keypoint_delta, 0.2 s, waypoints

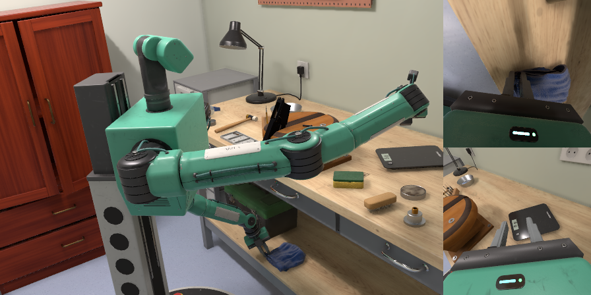R 511 502 1353, 21 50 84, 97 0 -24, 40. L 71 1272 1779, 37 93 3, 92 -37 8, 12. Camera 1536, -4 38 93, 99 11 0

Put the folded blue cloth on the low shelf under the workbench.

R500499500500501500500502499 L500504498495501500506497501
